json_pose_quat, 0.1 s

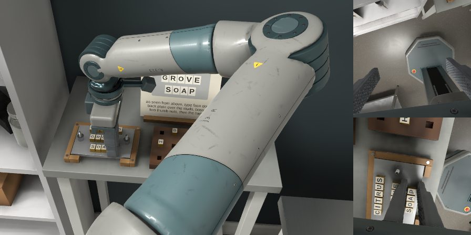R 527 -118 932, 0 0 -100, -99 -15 0, 19. L 331 161 1233, 0 0 -100, 0 -100 0, 128. Camera 6 -332 1611, 69 9 -72, 19 -98 6
{"right": {"position": [0.527, -0.118, 0.932], "rotation": [0.000, -0.757, 0.654, -0.001], "gripper": 0.019}, "left": {"position": [0.331, 0.161, 1.233], "rotation": [0.000, -1.000, 0.000, 0.001], "gripper": 0.128}}

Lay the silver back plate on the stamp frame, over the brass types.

{"right": {"position": [0.527, -0.118, 0.935], "rotation": [0.001, -0.757, 0.653, -0.002], "gripper": 0.029}, "left": {"rotation": [0.000, -1.000, -0.001, 0.001]}}
